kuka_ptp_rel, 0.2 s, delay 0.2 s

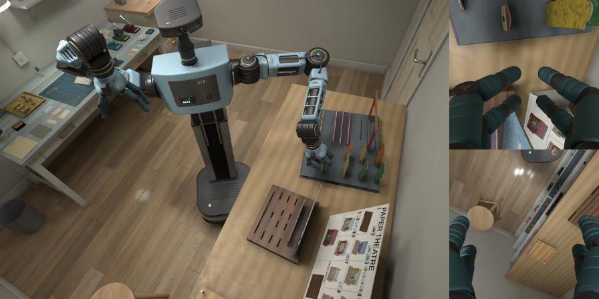R joints -21 147 64 81 -37 115 136, 367 -184 630, 0 0 -100, 0 100 0, 112, tips 19 -66 131, 19 66 131, -19 66 131, -19 -66 131. L joints 87 93 -105 117 -120 75 95, 396 485 178, 16 32 -93, 41 84 36, 17, tips 19 22 131, 19 -11 131, -19 -11 131, -19 22 131. Torso joints 830. Base. Camera 998 146 1162, -61 -5 -79, 8 99 -13

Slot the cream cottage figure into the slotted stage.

L: PTP_REL {A1 -2.74, A2 -0.78, A3 -2.05, A4 -1.64, A5 -2.94, A6 -3.65, A7 3.12}
L: GRIP(17.2)
